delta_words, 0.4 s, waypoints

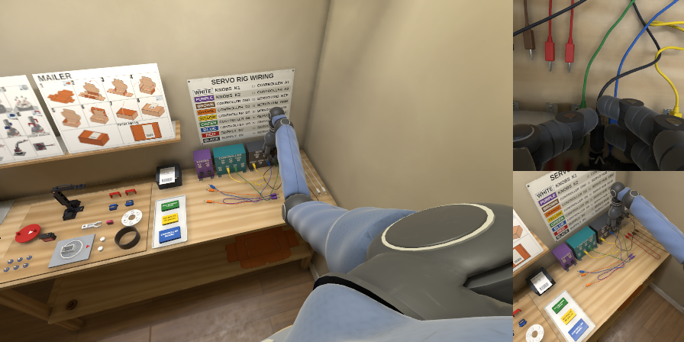R 95 841 948, 0 100 -1, -97 0 -25, 2, tips 0 -12 176, 15 8 179, -15 16 178. Base. Head -34 45. Camera 944, 0 71 71, 100 0 0

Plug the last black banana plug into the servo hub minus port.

R right 1 down 2 near 2 tipaway 1 ccw 1 close 2t500507496i500494496m500493497 B500500500 E501500
